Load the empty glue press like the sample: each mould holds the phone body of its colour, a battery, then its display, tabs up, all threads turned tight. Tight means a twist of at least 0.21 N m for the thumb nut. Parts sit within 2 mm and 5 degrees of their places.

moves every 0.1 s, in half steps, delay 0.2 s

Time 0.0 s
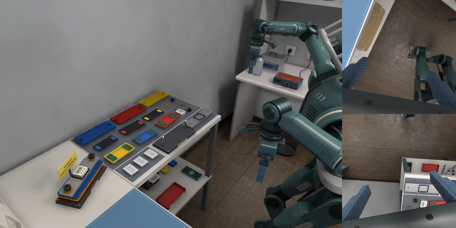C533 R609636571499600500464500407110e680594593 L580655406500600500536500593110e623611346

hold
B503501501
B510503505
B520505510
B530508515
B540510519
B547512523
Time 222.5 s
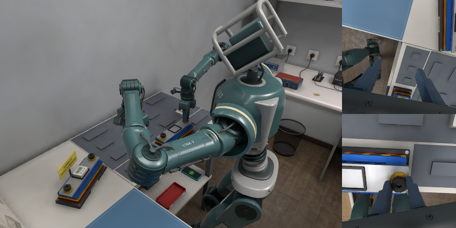C533 R525697539500600500549500587027e572622595 L473657440500600500420500560063e492615368

R498500501500620500500
R498500501500614500500
R498500501501604502500e501502502
R498500501501582502510
R498500501500516500508
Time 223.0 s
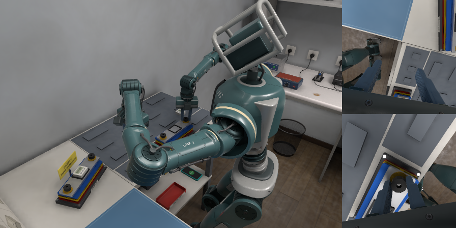C533 R525697539500600500600500497027e572624596 L473657440500600500420500560063e492615368

R500502500500444500500
R502500499500404500500e500494500
R502500499500390500500
R500500500500384500500e500492500
R500500500500382500500
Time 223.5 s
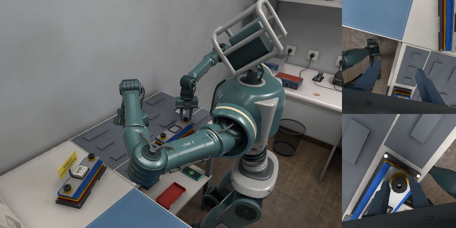C533 R524697539499600500597501523035e572624596 L473657440500600500420500560063e492615368

R500500500500384500500
R500500500500382500500e500494500
R500500500500382500500
R500500500500382500500
R500500500500382500500e500494500
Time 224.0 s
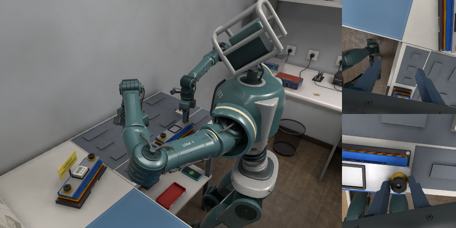C533 R524697539499600500522500598035e572622595 L473657440500600500420500560063e492615368

R500500500500382500500
R500500500500382500500
R500500500500384500500e500494500
R500500500500382500500
R500500500500380500500
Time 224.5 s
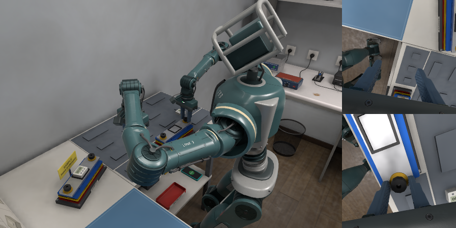C533 R524697539499600500422500563035e571622595 L473657440500600500420500560063e492615368

R500500500500384500500e499494498
R500500500500382500500
R500500500502384499500
R500500500500382500500e500494500
R500500500500382500500
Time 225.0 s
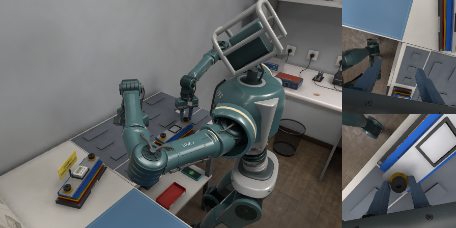C533 R524697539499600500410499457035e571620595 L473657440500600500420500560063e492616368

R500500500500382500500
R500500500500382500500
R500500500500386500500e499492498
R500500500502396499500
R500500500502418499484
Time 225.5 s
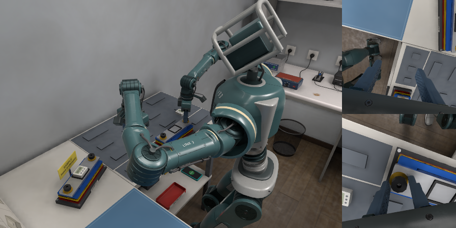C533 R524697539499600500500500400035e571620595 L473657440500600500420500560063e492615368

R500500500500484500500
R500500500500554500500
R500500500500592500500e500500500
R500500500500608500500
R500500500500612500500
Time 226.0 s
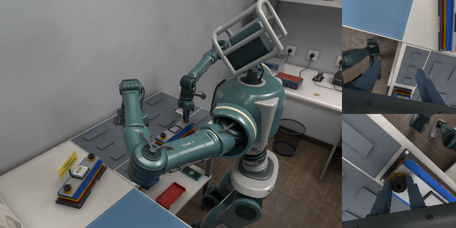C533 R524697539499600500516500401027e571619595 L473657440500600500420500560063e492615368

R500500500500614500500e500500500
R500500500501612502500
R500500500501614502500
R500500500500614500500e501502502
R500500500498614501500
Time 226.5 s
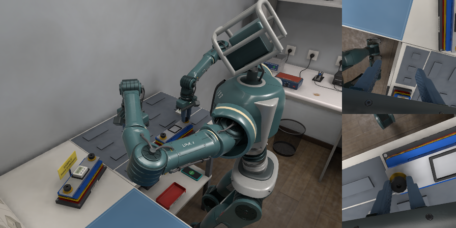C533 R524697539499600501422500438027e571620595 L473657440500600500420500560063e492616368

R500500500498614501500
R500500500500616500500e500502500
R500500500501614502500
R500500500501612502500
R500500500501612502500e500502500
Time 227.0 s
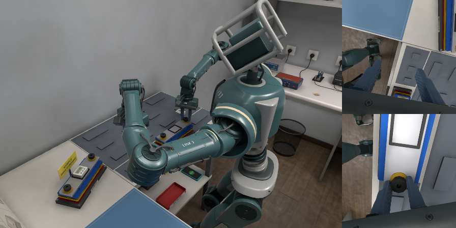C533 R525697539500600500409500540027e571621595 L473657440500600500420500560063e492615368

R498500501501614502500
R498500501501616502500
R498500501501614502500e501502502
R498500501501614502500
R500500500500614500500
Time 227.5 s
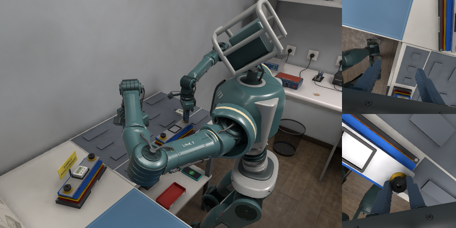C533 R525697539499600500492500600027e571622595 L473657440500600500420500560063e492616368

R500500500500602500490e501504502
R502500499500584500500
R500500500500552500500
hold
hold
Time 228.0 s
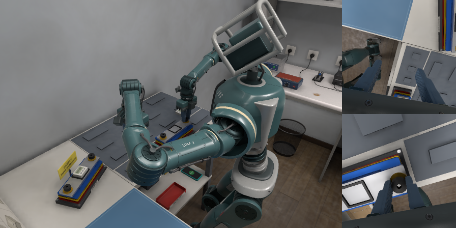C533 R524697539499600501572500569025e572623595 L473657440500600500420500560063e492616368

hold
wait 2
R500500500500524500500
R500500500500544500500e501494502
R500500500500556500500
R500500500500562500500
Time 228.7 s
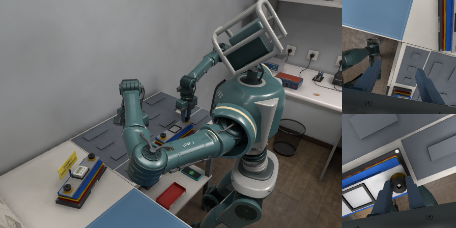C533 R524697539499600500578500562025e572624595 L473657440500600500420500560063e492616368

R500500500500564500500
R500500500500564500500
R499500498500562500500
R499500498500562500500e501500502
R500500500500554500500
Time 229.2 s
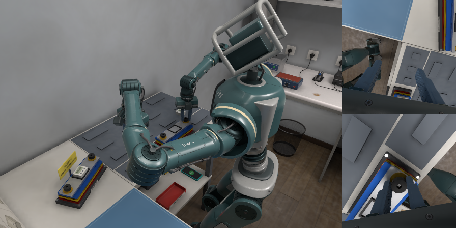C533 R524697539500600500598500518027e572624596 L473657440500600500420500560063e492615368

R500500500500548500500
R498500501500532500500
hold
hold
R500500500501504502511
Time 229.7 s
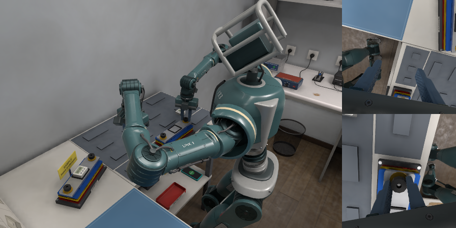C533 R525697539500600500595500469027e572625596 L473657440500600500420500560063e492616368

hold
R500500500500502500500
hold
hold
hold
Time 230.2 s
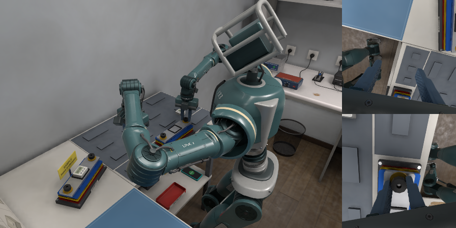C533 R525697539499600500595501468027e572625596 L473657440500600500420500560063e491616368

hold
hold
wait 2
R500496503
R496482515
R494470529500496500515
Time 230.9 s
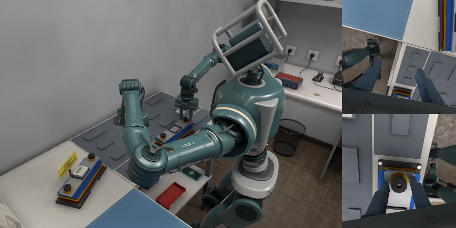C533 R525697539499600500594501467038e572625596 L473657440500600500420500560063e491616368

R496476538500476500500e532484509
R495488544500454500500
R492496556500442500500
R490500570500436500500
R488500578500436500500
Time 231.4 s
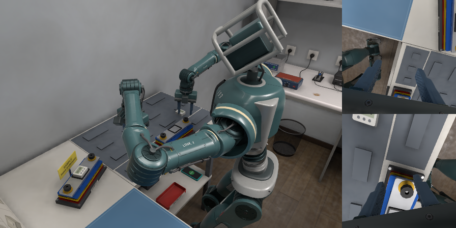C533 R523692549499600500599501490053e578622597 L473657440500600500420500560063e492616368

R490500580500436500500
R490502577500434500500
R490502574502434499500e522498503
R490506564502434499500e514496502
R491514549501440502500
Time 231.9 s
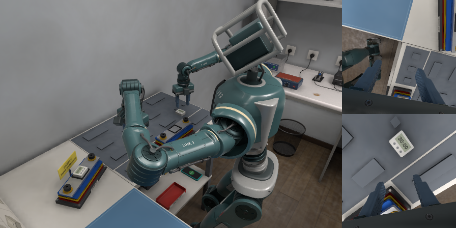C533 R520692570500600499587501550053e589624599 L473657440500600500420500560063e492616368

R495540544500460500500
R495562541
R496558525
R499542508501500502500
R500522500
